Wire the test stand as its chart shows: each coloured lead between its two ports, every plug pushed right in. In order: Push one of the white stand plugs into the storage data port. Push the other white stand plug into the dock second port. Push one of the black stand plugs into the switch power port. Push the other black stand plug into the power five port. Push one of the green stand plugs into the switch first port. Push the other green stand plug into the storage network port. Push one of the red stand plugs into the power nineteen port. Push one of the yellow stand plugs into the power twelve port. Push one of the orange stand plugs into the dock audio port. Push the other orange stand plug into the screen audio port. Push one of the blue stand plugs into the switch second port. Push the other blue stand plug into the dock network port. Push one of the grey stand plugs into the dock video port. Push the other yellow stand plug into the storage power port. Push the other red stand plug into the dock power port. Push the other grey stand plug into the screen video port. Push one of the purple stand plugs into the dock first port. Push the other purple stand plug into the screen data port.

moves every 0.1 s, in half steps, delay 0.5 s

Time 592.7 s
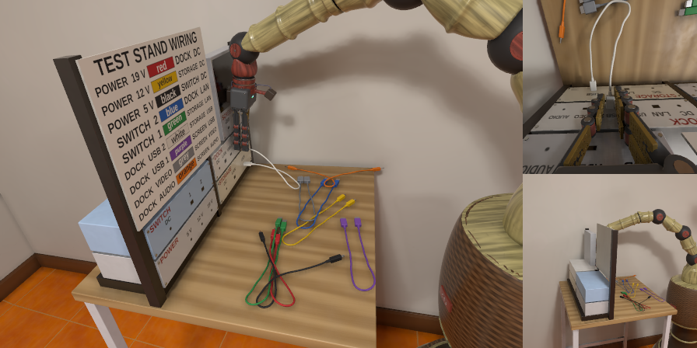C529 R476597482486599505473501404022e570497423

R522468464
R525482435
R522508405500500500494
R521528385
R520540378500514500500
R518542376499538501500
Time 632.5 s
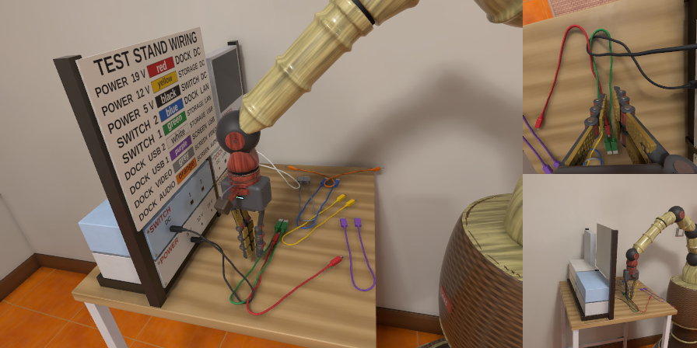C529 R484622391500600500410500544011e569490384

R501510501497500500500
R501510501
R501508501
R501506501
R503506500
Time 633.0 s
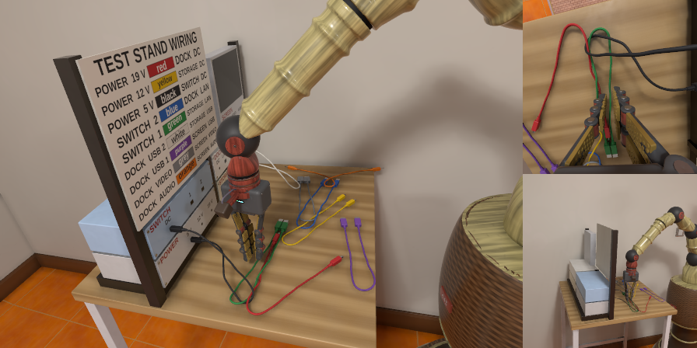C529 R484624391500600500410500544011e568491384

R504504502
R503504503
R501504501
R501504501
R501504501
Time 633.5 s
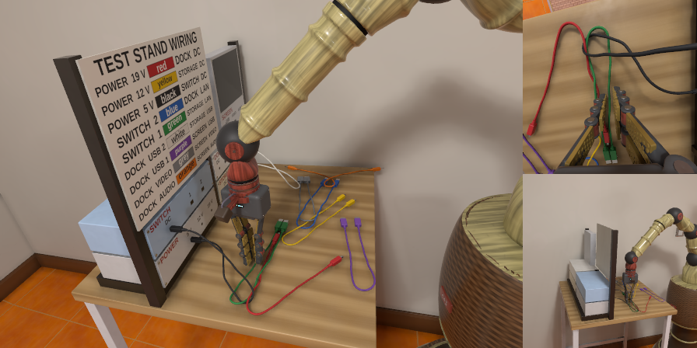C529 R483628391500600499410500544011e566493385

R501502501
R503504500
R501496501
hold
hold
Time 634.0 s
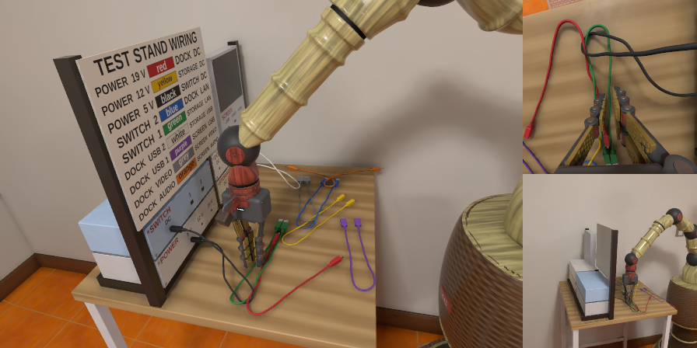C529 R484630391500600499410500544011e565494385

R504498502
hold
hold
R505496512
R507496523
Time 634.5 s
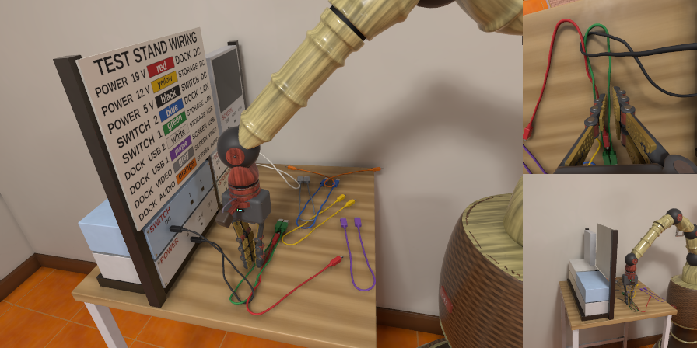C529 R483630391500600499410500544011e565494385

R511496536
R513496542
R514496546
R514496549503500500500
R514496549
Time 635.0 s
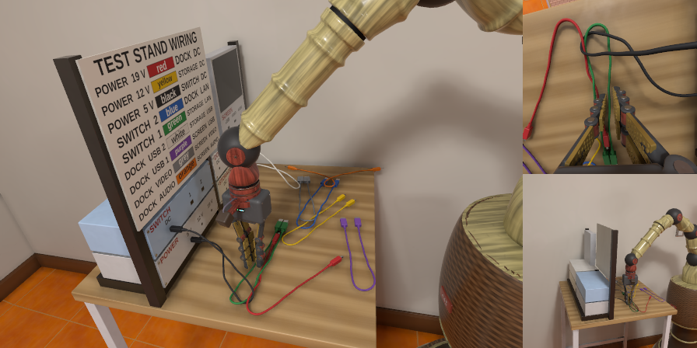C529 R484630392500600499410500544011e565494386

R514496546
R513496542
R514498536
R511498530
R510498526
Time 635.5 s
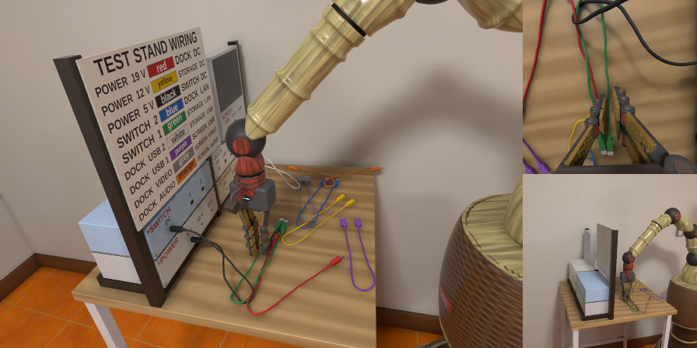C529 R487630402500600499410500544011e567493390

R506496516
R504496504
hold
R501496499500500500489
hold
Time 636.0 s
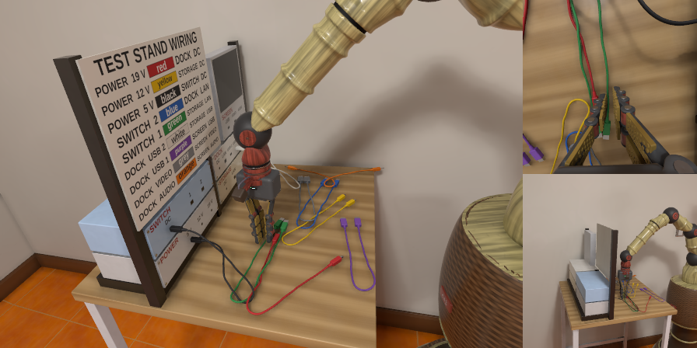C529 R490630413500600500410500544011e568492395

hold
hold
hold
hold
hold
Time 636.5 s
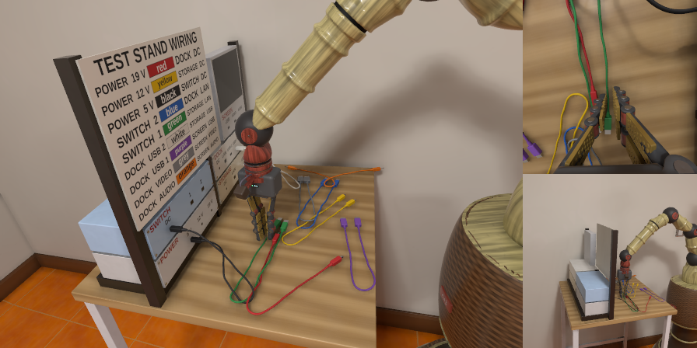C529 R490630414500600500410500544011e569492395

hold
hold
hold
hold
R501498499
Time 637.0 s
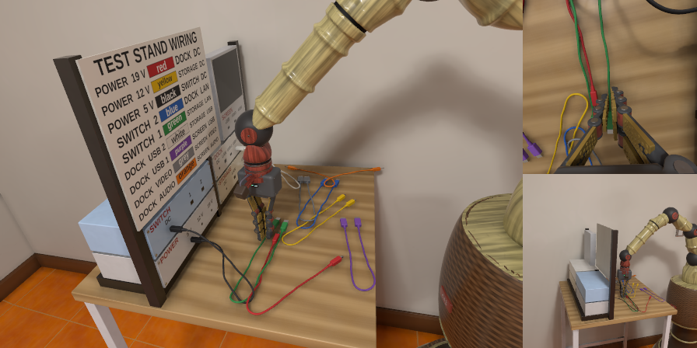C529 R490630414500600500410500544003e569492395

hold
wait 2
R496494501
R488492505
R486494505
R488498505500500500517
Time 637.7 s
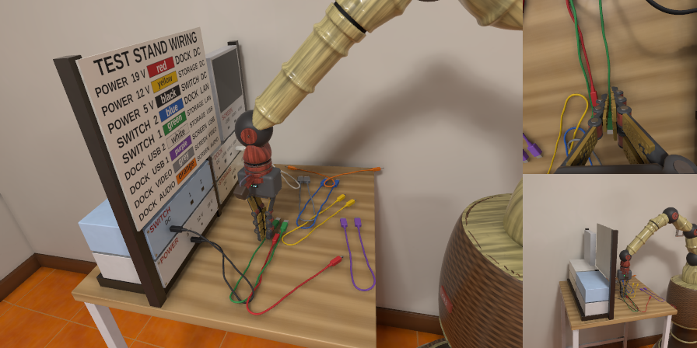C529 R490630414500600500410500544003e568492395

R494498503
R499496501
hold
hold
hold
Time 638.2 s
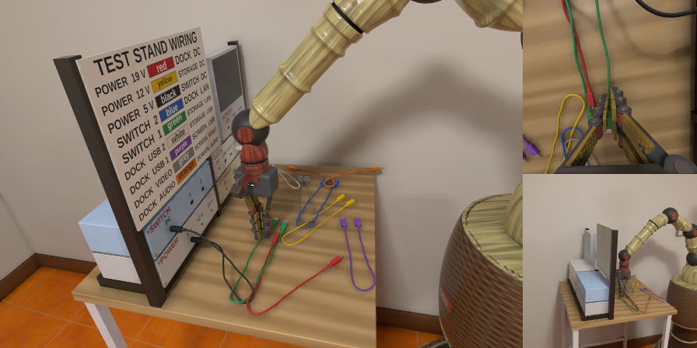C529 R488629414500600500410500544003e567494396

hold
hold
R505496506504500499500
R509494513509500498500
R512494516513500494503
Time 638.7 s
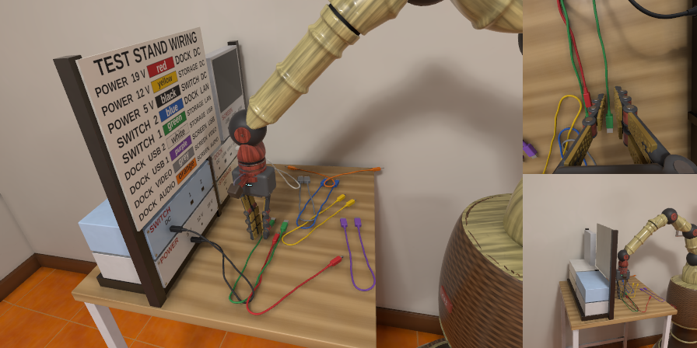C529 R487629415500600500410500544020e567494396

R513496518515500492500
R512496516516500491500
R512496516516500494500
R510494515514500495500
R512496513512502495500
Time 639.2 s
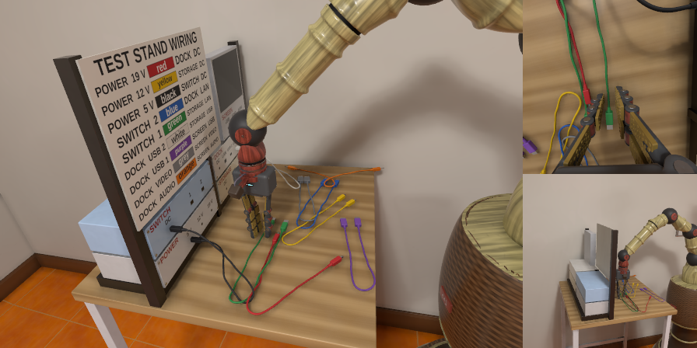C529 R488629417502600505410500544020e567494395

R509496510509502495500
R507498510506500497500
hold
hold
hold
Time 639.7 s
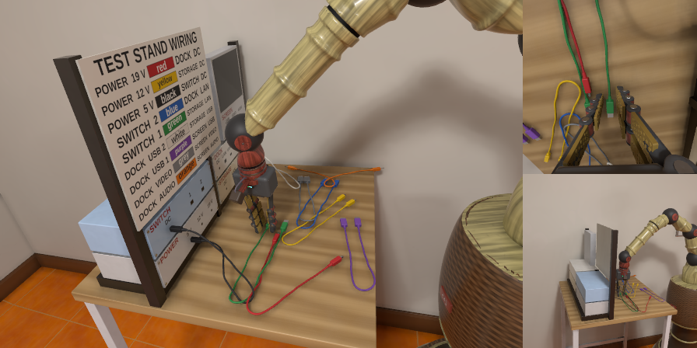C529 R491628421508598518410500544023e566494393

hold
R504498502500500500477
hold
hold
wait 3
R501496501
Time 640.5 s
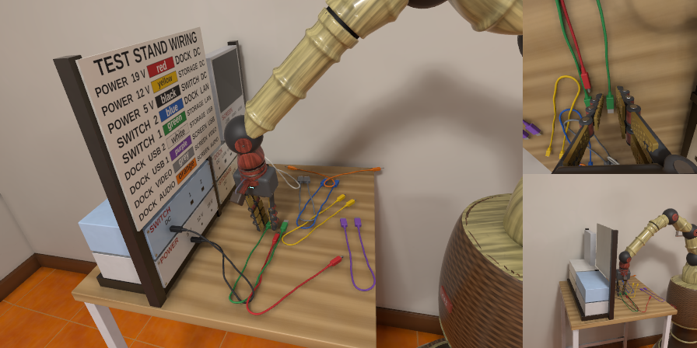C529 R491629422509598520410499544023e565494393

hold
hold
hold
R501494499
R501482499500496500500
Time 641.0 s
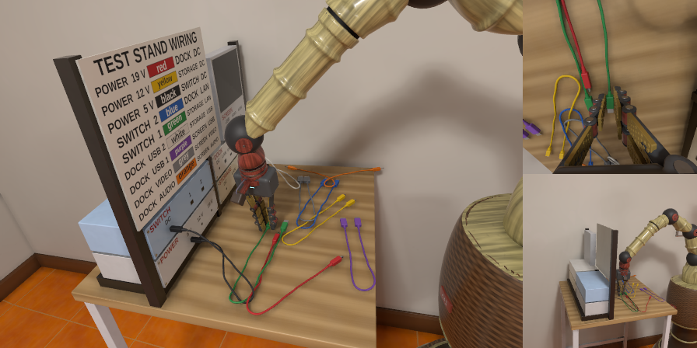C529 R492629422509597520410500544014e565494393

R501468499500490500500
R501456499500478500500
R499450496500466500500
R491446490500454500500
R483444483500444500500
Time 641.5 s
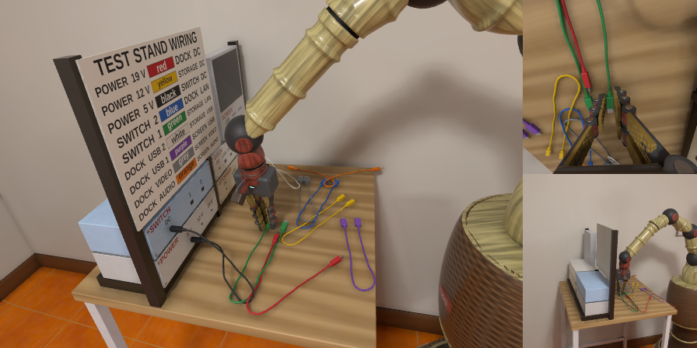C529 R492628422509597520410500544013e566494393

R480450480501440499500
R477456477500438500500
R474462477499438499500
R473462476499436499500
R473464476500436500500
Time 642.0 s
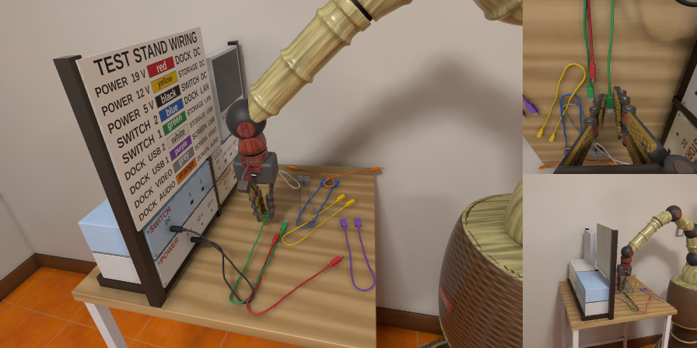C529 R490618421504598522402499521013e571488391

R473464476499436501500
R473466476499438501500
R469466477500438500500
R466466477500440500500
R464466478500442500500
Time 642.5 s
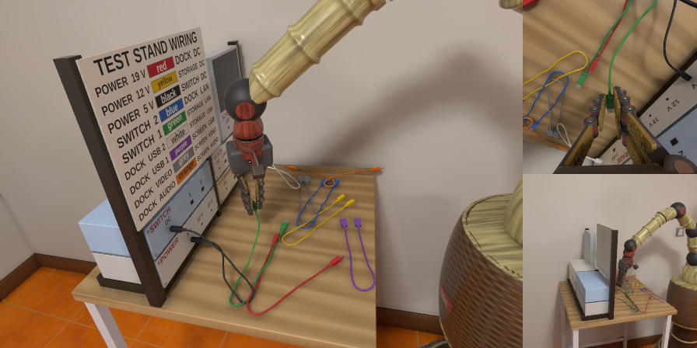C529 R483607414492598521408501461013e577483387

R464472481499448501500
R462480488499454501500
R461488495499466501500
R462496502500476500500
R469502504500488500500
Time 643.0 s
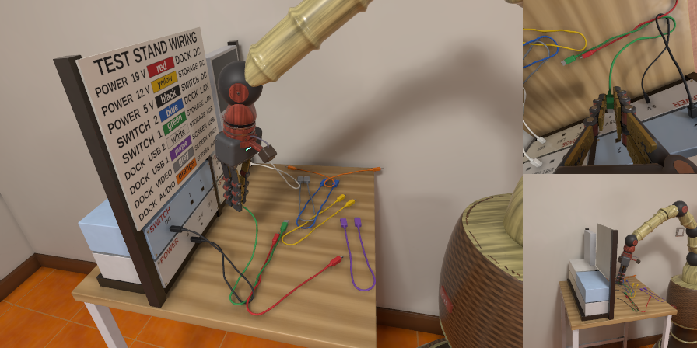C529 R474599408483598513443501418013e578481387

R477502507
R491500505
R500498503
hold
R503496500500498500500
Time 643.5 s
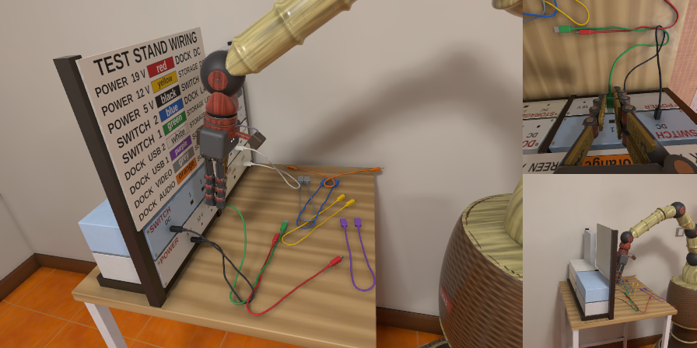C529 R464596406480598506472501404013e572485388

R501498501
R501498501
hold
hold
R501496501
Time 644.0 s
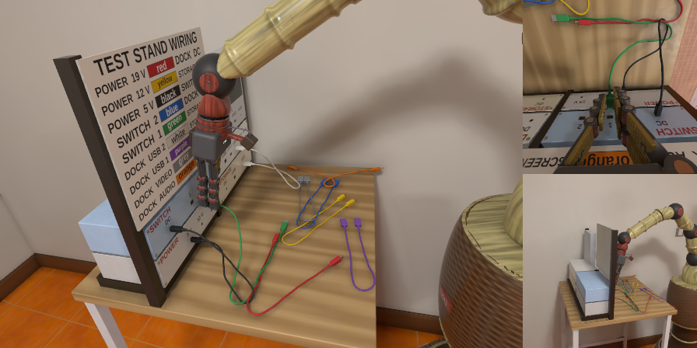C529 R462596407480598506472500404013e571485389

R496496504
R493496507
R491498508
R493498507
R494496505
R494496503
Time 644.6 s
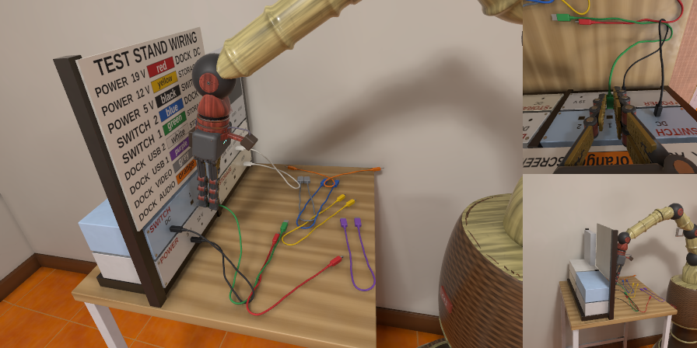C529 R461597407480598506473500404013e571486389

R494496503
R494496503
R493496504
R491494505
R490494504
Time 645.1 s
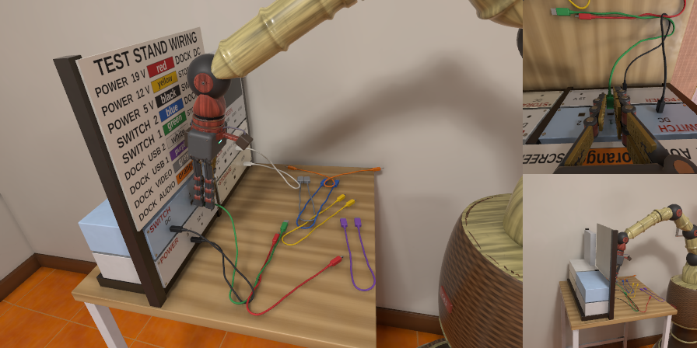C529 R459597408480598506473500404013e569487389

R488494505
R488494505501498501500
R487492506
R486492505
R484492506
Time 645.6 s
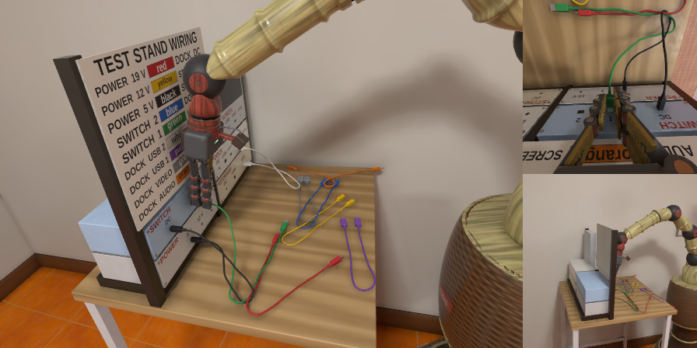C529 R457597408480598506473500404013e567488390

R483494508
R481492506
R486492505
R481492506
R480492507
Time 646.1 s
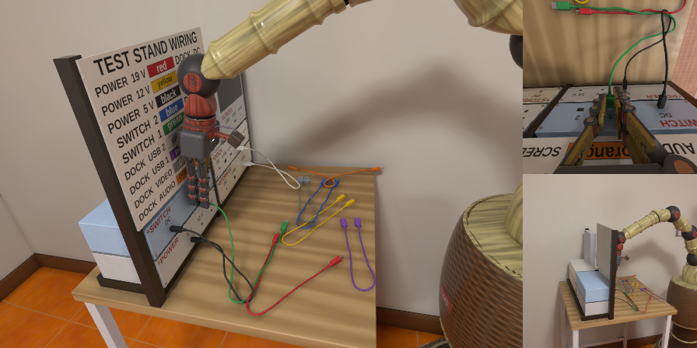C529 R456597409482598506474501404013e564490390

R477492507
R475492509
R500498503500500500500
hold
hold
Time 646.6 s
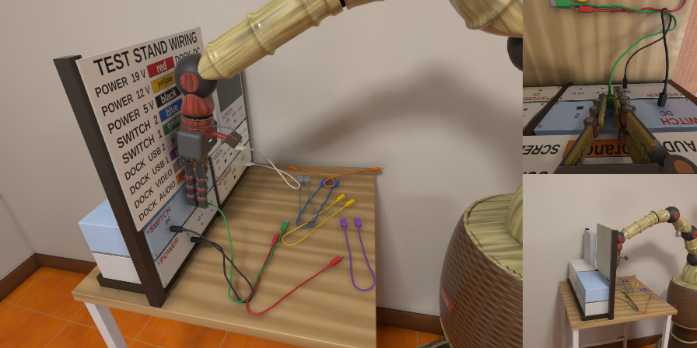C529 R455597409483598506474501404013e563492391

R500498503
hold
hold
R501498501
hold
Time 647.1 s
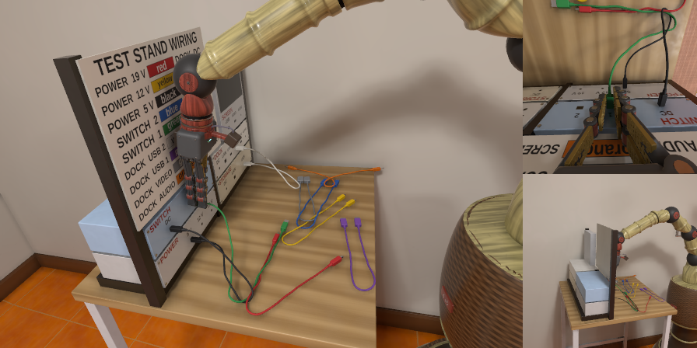C529 R455597409483598506474501404013e563491390

hold
R504496502
hold
hold
hold
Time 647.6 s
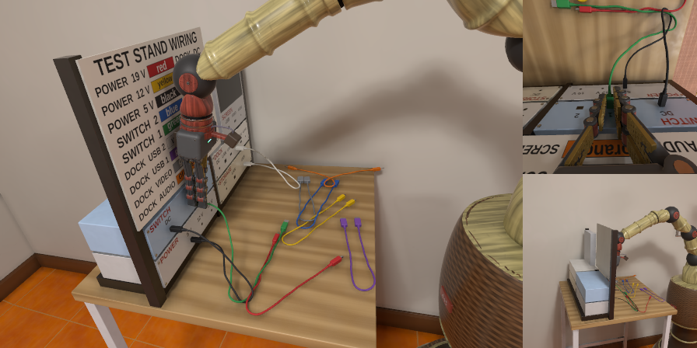C529 R455597409483598506474501404013e563491390

R503496500500500500510
hold
hold
hold
hold
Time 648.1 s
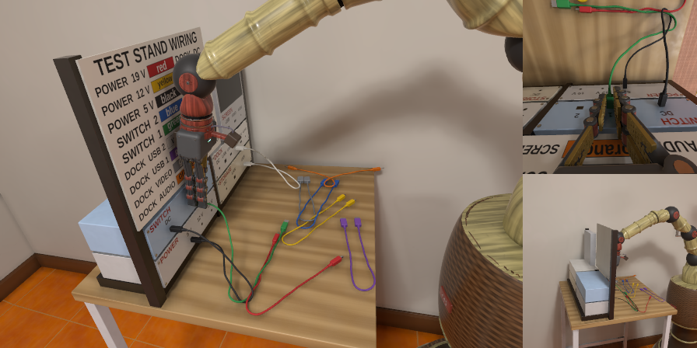C529 R455597409483598506474501404013e564491390

hold
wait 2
R507492502500502500500
R516476499500506500500
R530460500499514499500
R551454506499532499500
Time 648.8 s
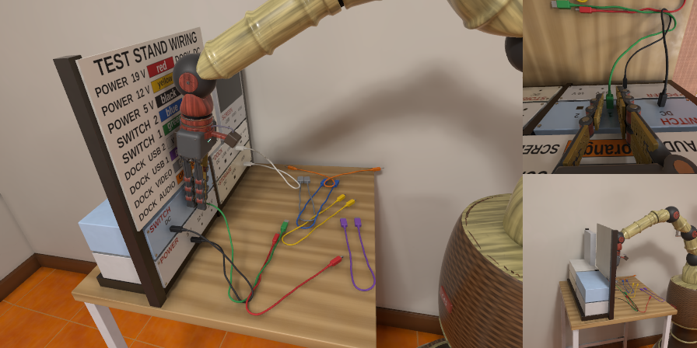C529 R455597409483598506474501404023e564491390

R570468515497550497500
R584494522496564496500
R585520526495574494500
R578540524495578494500
R571550522495578494500
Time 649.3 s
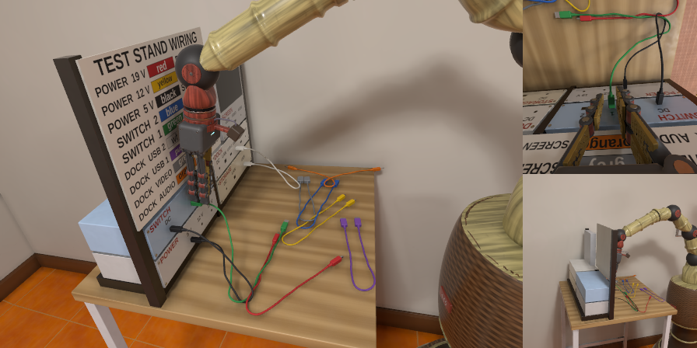C529 R460591409485599507463501407023e569486389

R567556521495578494500
R565556522493578495500
R567556521493576498500
R567558521494572500500
R561558518494564500500
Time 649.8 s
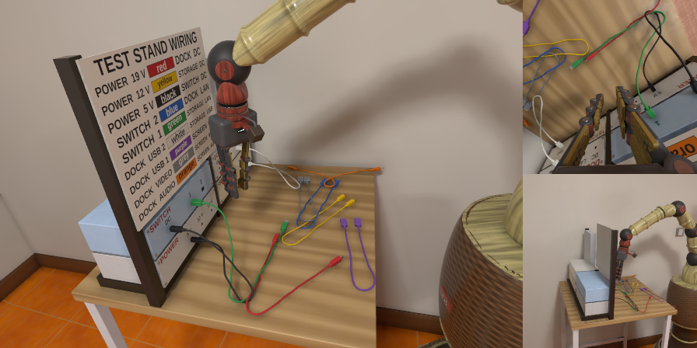C529 R481597415494599510414500448023e578482390

R552556516496552498500
R539554514497536500500
R526550509500522500500
R514538504500510500500
R506524500
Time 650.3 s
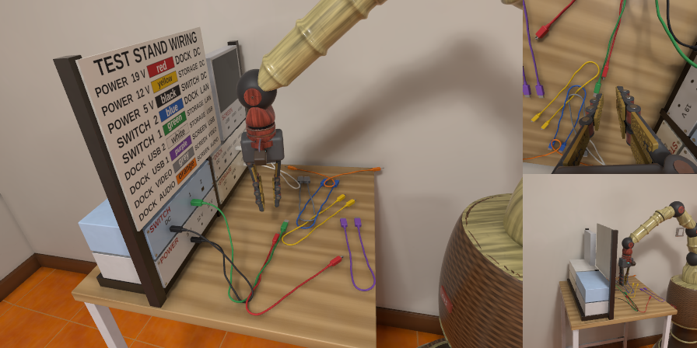C529 R497612420501600506401500511023e580483394

R501510499
hold
hold
hold
R503498500
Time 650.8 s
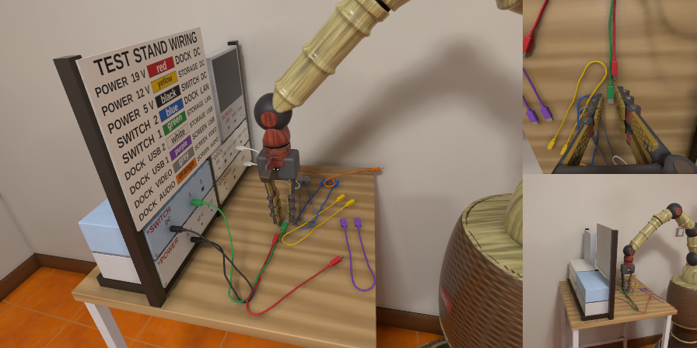C529 R503624422502600504405501530023e577486396

R500502500501502501500
R500506500501504501500
R501506499501504501500
R501508499500504500500
R501508499
